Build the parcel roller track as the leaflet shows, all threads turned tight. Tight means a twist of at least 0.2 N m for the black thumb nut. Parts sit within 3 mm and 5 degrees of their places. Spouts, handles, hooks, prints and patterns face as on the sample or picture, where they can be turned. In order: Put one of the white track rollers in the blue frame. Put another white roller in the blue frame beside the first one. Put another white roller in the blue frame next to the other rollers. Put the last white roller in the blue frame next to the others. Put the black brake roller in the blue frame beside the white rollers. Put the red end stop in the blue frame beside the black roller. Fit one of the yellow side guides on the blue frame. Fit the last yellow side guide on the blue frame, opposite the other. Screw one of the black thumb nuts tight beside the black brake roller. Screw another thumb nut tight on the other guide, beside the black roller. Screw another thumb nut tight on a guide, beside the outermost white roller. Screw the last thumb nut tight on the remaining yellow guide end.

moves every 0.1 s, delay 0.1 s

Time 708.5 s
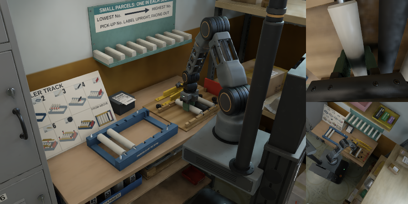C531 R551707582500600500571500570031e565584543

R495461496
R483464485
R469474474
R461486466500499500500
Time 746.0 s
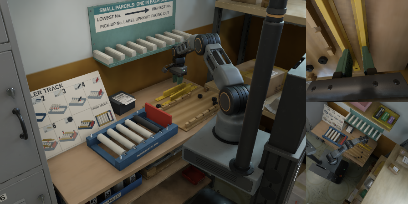C531 R539695634500600500432500573024e562608560

hold
R500500500
hold
hold
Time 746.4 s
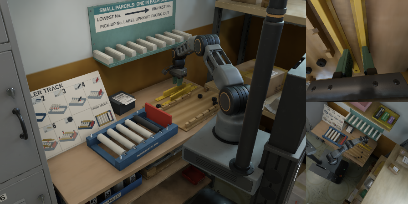C531 R539696634500600500432500573024e562609561

R500500500500499500500
R498503501
R496507504
R493514507
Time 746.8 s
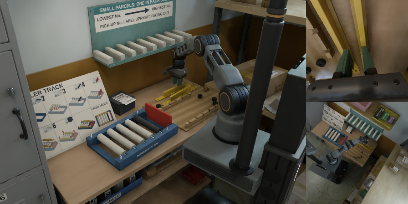C531 R539697634500600501431500573024e562609561

R492519508
R494521506
R497518503
R500514501500500500476
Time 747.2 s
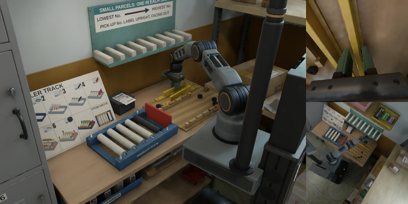C531 R536705637501600500431500573024e560617563

R500509501
R500505501
hold
hold
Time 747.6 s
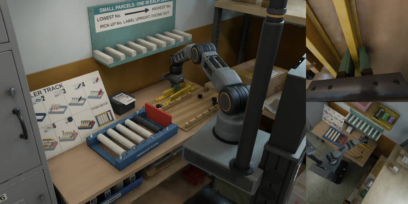C531 R536708637501600500431500573012e560620564

hold
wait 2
R500492500
R499483500
R499470500
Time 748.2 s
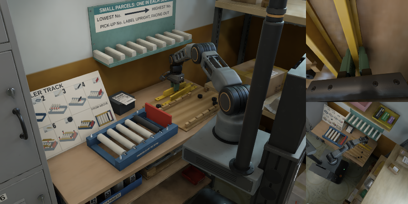C531 R536706637501600500431500573012e560620564

R499462500
R498452498
R494447495
R500498498500500500500
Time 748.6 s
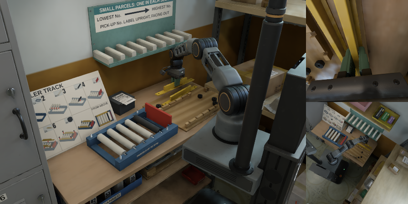C531 R537698635502600497431504573012e560613562

hold
R500498499
hold
hold
R504497494501500500500
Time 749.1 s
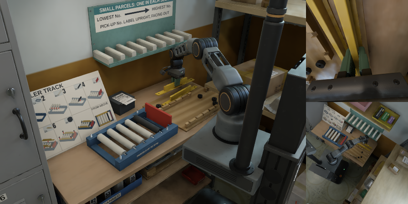C531 R537698634502600496431504573012e560613562

R508494487502500501500
R512491479502500501500
R512488475502500501500
R505482473502500501500
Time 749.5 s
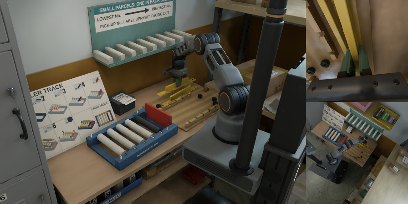C531 R540696629501600499431501573012e562605559

R496475471
R484471469
R476472466
R468479463
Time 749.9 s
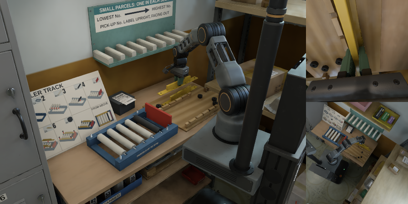C531 R538687617500600501431499573012e563591549

R464487461
R461494461500499500500
R461497462
R461499462
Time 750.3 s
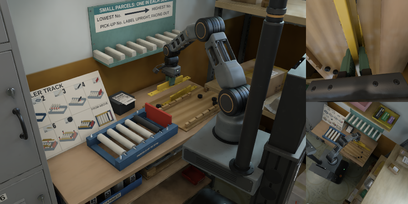C531 R524680602500600501431499572012e558584539

R461499462499499500500
R460500461
R460499462
R461500462
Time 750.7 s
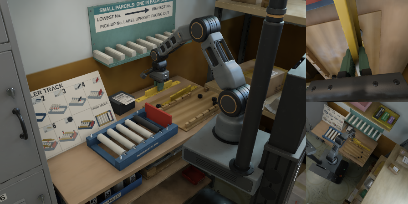C531 R507680586500600501430500572012e551582532

R461500462500499500500
R461500462
R461499462
R461499462500499501500
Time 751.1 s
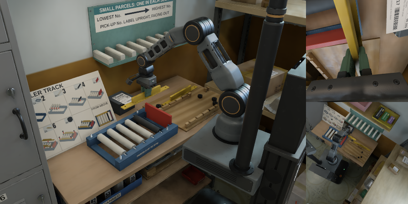C531 R491680570501600501430500571012e544582525

R461500462
R461500462
R461500462
R465501465499499500500
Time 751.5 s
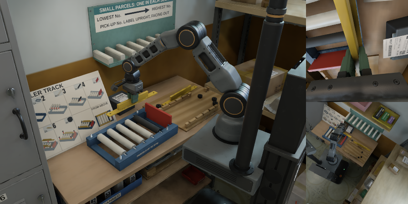C531 R474680554500600501429499570012e537585518

R469504469
R473508474
R477512478
R483518484
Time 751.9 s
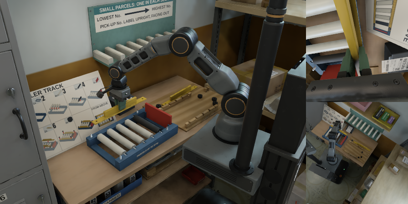C531 R460682541500600501428500570012e529590514

R489522489
R494519494
R498513498
R500506500
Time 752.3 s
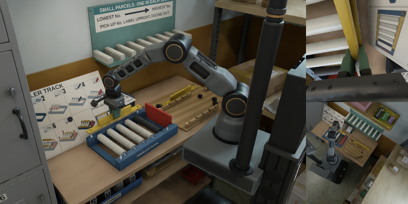C531 R455690536500600500428500570012e524596512

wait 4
R501499500
hold
R501499500
hold
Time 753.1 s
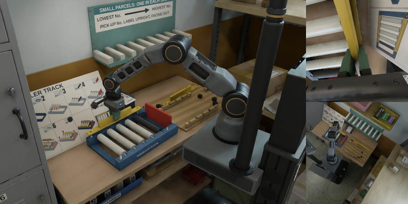C531 R455692536500600500428500570012e523596512

hold
R500502500
R500504500
R500505500500499500500
R500504500
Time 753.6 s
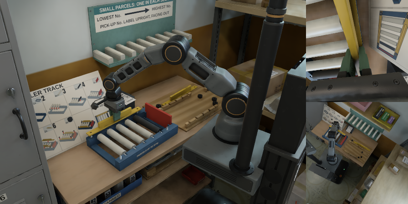C531 R455693536500600500428500570012e523597512

R500507500
R500510500
R500509501
R500506501
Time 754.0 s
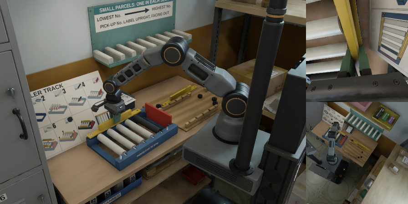C531 R455697536500600500428500569012e522598513

R500503500
hold
R500500500
hold
R500500500500500500511
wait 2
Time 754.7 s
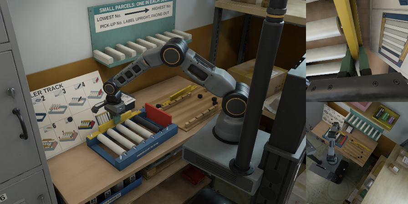C531 R455698536500600500428500569012e521599513

hold
hold
hold
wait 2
R500492500
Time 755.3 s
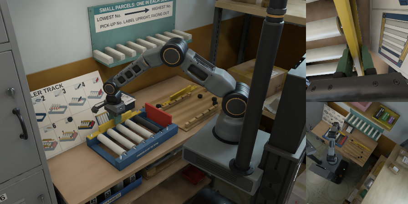C531 R455698536500600500428500569023e521599513

R501483501
R506471506
R513466512500499500503
R524471524
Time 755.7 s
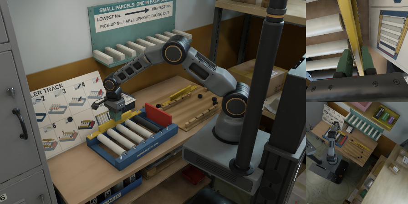C531 R456692536500600500428500569023e524596513

R535483533
R540493538
R541498538
R540500539
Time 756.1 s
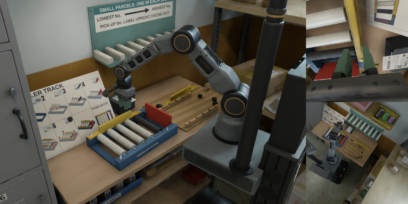C531 R469683549500600500427499569026e533587517

R540500539
R540499539
R541500539
R541500539
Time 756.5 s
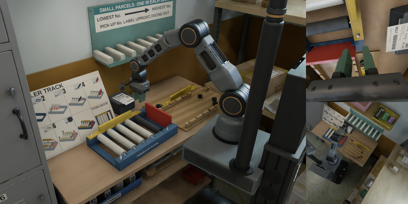C531 R486683565500600500427499569026e542583523

R541500539501499500500
R540500538
R540500538
R540500539
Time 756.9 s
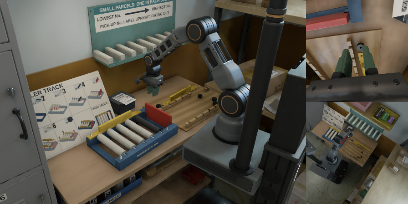C531 R503683581499600501427499568026e549582530

R540499539
R540499539
R541500539
R540501539500499499500
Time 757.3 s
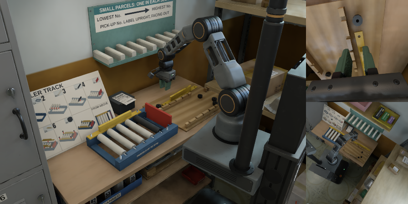C531 R520683597499600501427499568026e556583537

R539501538
R536503534
R532505530
R526509525
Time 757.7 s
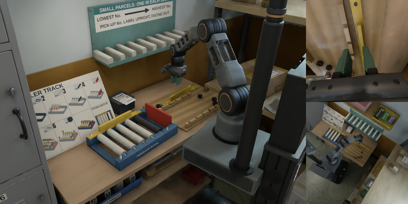C531 R537683612500600500426500567026e563587545

R521515521
R515521515
R509525509
R504521504
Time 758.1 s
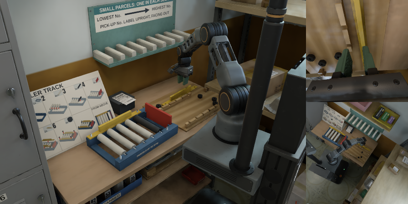C531 R546689621500600500426500567026e566593552

R501515501
R500507500
hold
hold
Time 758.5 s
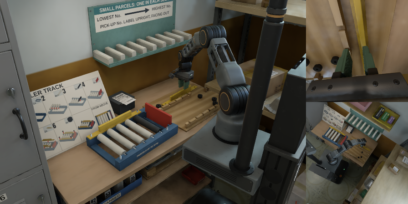C531 R547696622500600501426500567026e566597555

R497505502
R494511505
R492518507
R493521506
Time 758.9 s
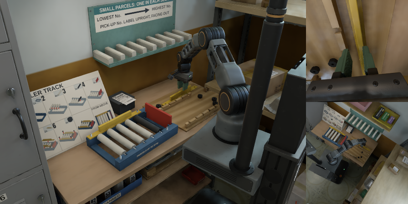C531 R546699623500600501426500567026e565599556

R496521503
R498517501500500501474
R500511500
R500506501
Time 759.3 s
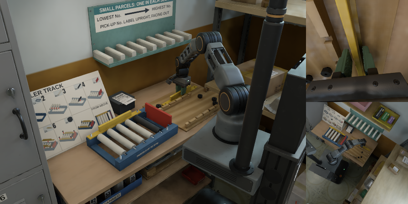C531 R544707625500600500426500567026e563605559

R500503500
hold
R500500500
hold
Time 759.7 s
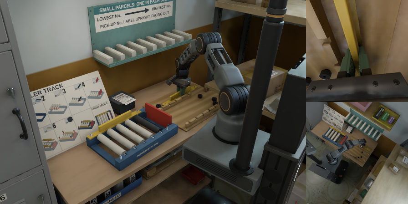C531 R544708625500600501426499567012e563606560

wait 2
R500492500
R500483500
R500472500
R500464500
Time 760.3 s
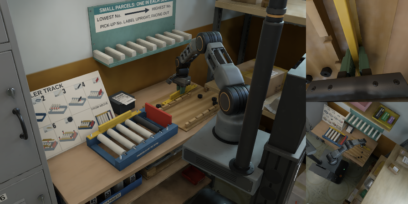C531 R544705625500600501426499567012e564604559

R499454499
R498450494
R491459478
R485473461
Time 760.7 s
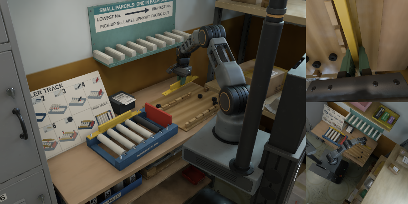C531 R544687624500600501426499567012e565595553

R480486451
R479494448
R479499447
R479500447499501500500
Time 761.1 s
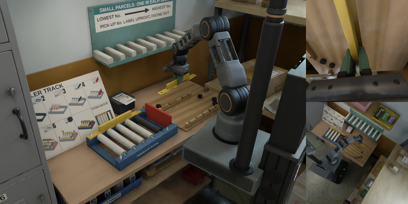C531 R536680606500600501426499567012e564582540

R479500447
R479500448
R479500448
R479500448
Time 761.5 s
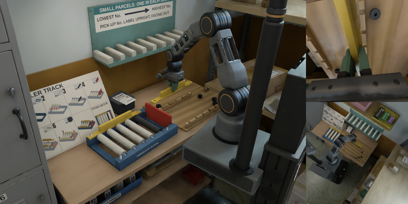C531 R527680584500600501427499568012e562575528

R479500447500501500500
R479500447
R479500448
R479500448
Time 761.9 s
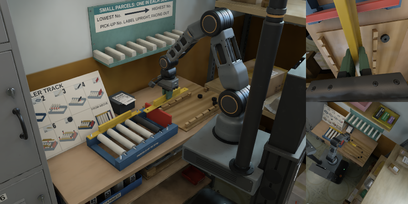C531 R518680562500600501427499569012e560571517

R479500447
R478500447
R478499448
R478500448
